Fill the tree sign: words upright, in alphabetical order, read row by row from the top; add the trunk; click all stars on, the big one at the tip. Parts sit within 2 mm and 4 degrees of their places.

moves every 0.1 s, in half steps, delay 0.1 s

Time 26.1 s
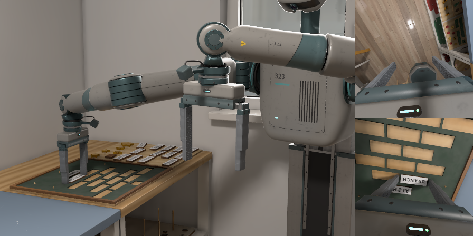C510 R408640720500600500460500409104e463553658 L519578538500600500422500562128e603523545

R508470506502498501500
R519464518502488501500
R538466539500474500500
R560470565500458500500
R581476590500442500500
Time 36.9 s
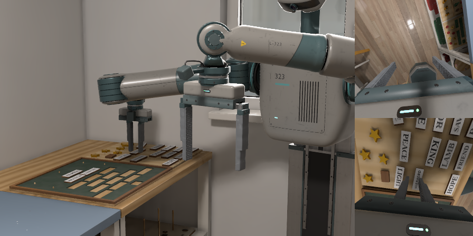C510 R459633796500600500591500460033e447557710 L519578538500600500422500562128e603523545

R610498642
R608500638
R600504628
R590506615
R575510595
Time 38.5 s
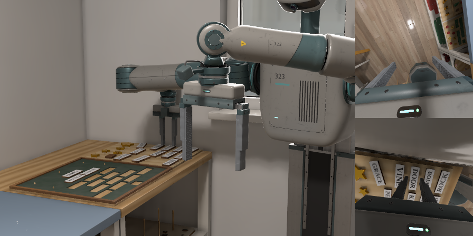C510 R489636835500600500591500460041e456554759 L519578538500600500422500562128e603523545

R502518501
R503516500
R502510501
hold
hold
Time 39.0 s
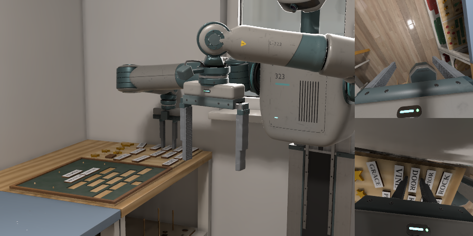C510 R489640836500600501591500459041e456554760 L519578538500600500422500562128e603523545

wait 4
R503500500
hold
hold
hold
R503498500500500500483
hold
hold
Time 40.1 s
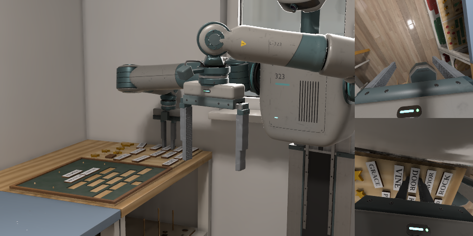C510 R489640836500600501591500460029e456554760 L519578538500600500422500562128e603523545

hold
R502496501499500502493
R502488501
R500480497
R492472484500490500500
R483468466500476500500
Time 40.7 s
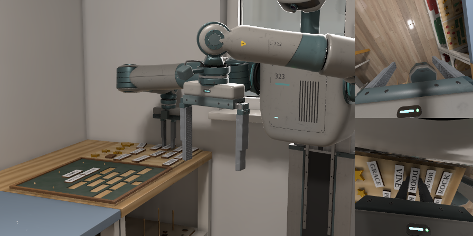C510 R489638835499600500591501460029e456554760 L519578539500600500422500562128e603523545

R466470437500456500500e471518420
R452474409500438500500e464524391
R436482383500422500500e463528366
R427486367500410500500
R423492357498402499500
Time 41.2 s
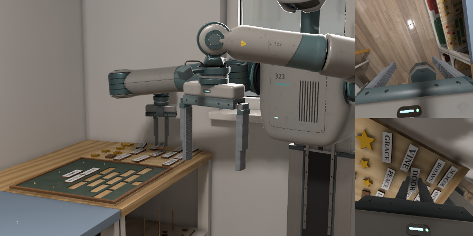C510 R480633821499600501600501494029e451557745 L519578538500600500422500562128e603523545

R421494353498400499500
R419498352498398499500
R419498352498398499500
R419498352497398500500e513518333
R419496352499400502500
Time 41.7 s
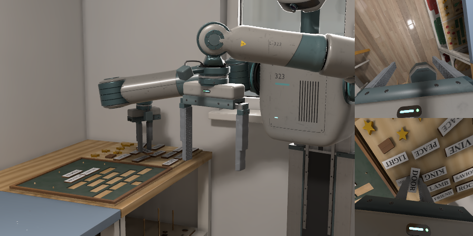C510 R464633792500600501581499558029e447561713 L519578538500600500422500562128e603523545

R419498352499400502500
R419498352500400500500
R419498352498398499500
R418498353500398500500
R418498353499398502500
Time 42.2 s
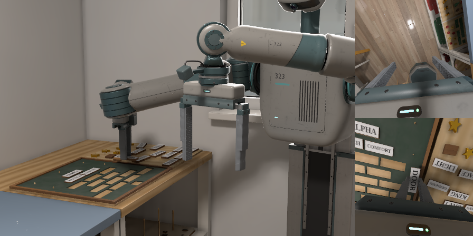C510 R447633763500600501526499597029e453564682 L519578538500600500422500562128e603523545

R418498353499400502500
R419498352499400502500
R419498352500400500500
R419500352499398502500
R421502353497400500500
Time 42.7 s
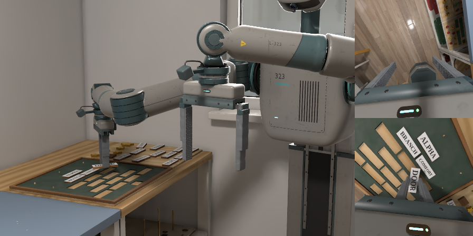C510 R429633732500600501452499588029e466565656 L519578538500600500422500562128e603523545

R425506363497406500500
R433510376499416502500
R444514399499432502500
R456514420499446502500
R471514445499462502500
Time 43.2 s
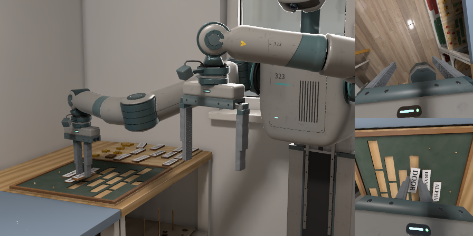C510 R416635709500600500413500550029e474567647 L519578538500600500422500562128e603523545

R483510466499476502500
hold
hold
hold
hold
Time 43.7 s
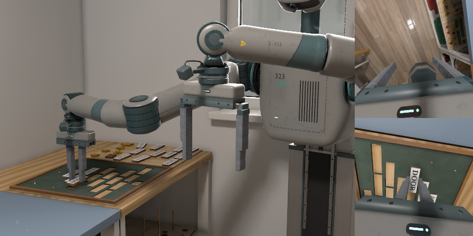C510 R413637704500600500409500541029e475568646 L519578538500600500422500562128e603523545

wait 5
R502502497
R502508497500498500500
R503512495
R502514497
R501512498500500500500e500502500
R503510500
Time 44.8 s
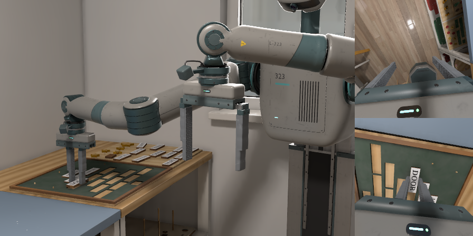C510 R413639704500600500408500540029e475569646 L519578538500600500422500562128e603523545

hold
hold
hold
hold
hold
R502498501
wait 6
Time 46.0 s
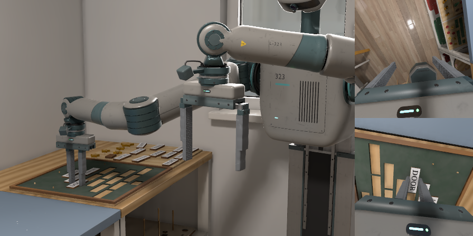C510 R413640704500600500408500540029e475569646 L519578538500600500422500562128e603523545

hold
R503498500500500500510
R503498500500500500504
R503496500
R502486501
R505474503500502500500
R518466516500514500500
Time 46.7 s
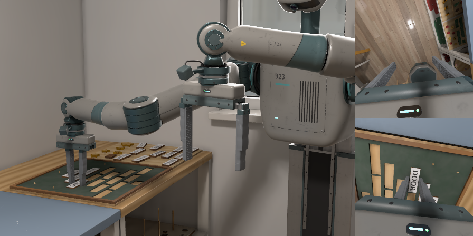C510 R413640704500600500408500540033e475569646 L519578538500600500422500562128e603523545

R534464534500530500500
R558470561500556500500
R578474583500576500500
R599482605500598500500
R612486619500610500500e474486526
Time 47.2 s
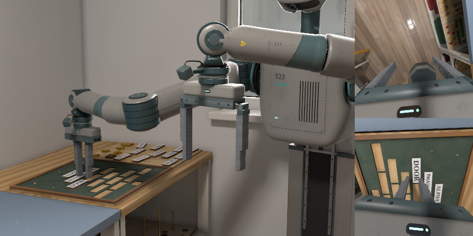C510 R420634711500600500420500561033e474566646 L519578538500600500422500562128e603523545

R620492627501618498500
R622494631501620498500
R624498633500622497500
R624498633501622498500
R624498633501622498500
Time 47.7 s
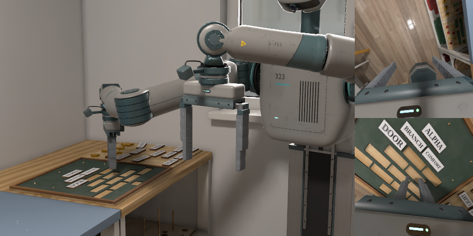C510 R442633735499600500485500599033e467564654 L519578538500600500422500562128e603523545

R624498633501622498500
R626496634501622498500
R625496631500622500500
R625496631500622500500
R625498631500622500500
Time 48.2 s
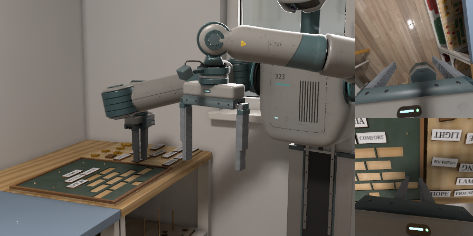C510 R466633761499600500563500577033e454563678 L519578538500600500422500562128e603523545

R625500631500622497500e464496681
R622502629500620497500
R613504620501612498500
R603506607501600498500
R585510588500582500500
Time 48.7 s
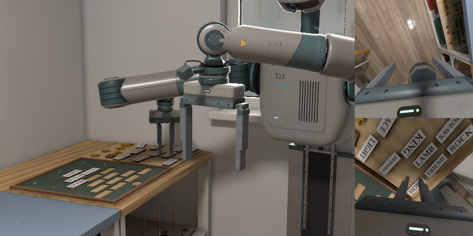C510 R490633786500600500600500506033e447561714 L519578539500600500422500562128e603523545

R566510569500562500500
R545510547500542500500
R528508530503526500500
hold
R508502506
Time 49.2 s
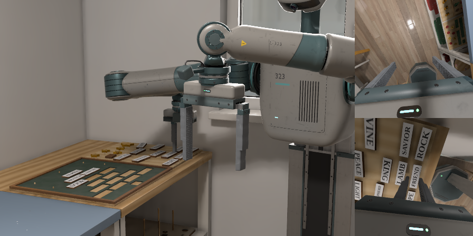C510 R502635799500600499594500465033e449558736 L519578538500600500422500562128e603523545

R505498503500502500500
hold
hold
hold
hold
